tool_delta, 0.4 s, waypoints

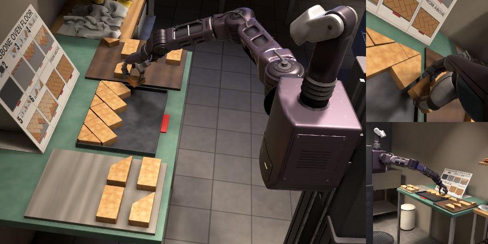R -88 1007 1382, -1 100 0, -86 -1 51, 39, tips 13 13 105, 21 65 106, 5 64 105, -9 36 47, -18 35 43. Base. Camera 1876, 5 65 76, 100 -8 0

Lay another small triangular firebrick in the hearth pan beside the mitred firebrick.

R500504515502502504485t501512499i498495498m500494498r500500500l500500500 B500500500
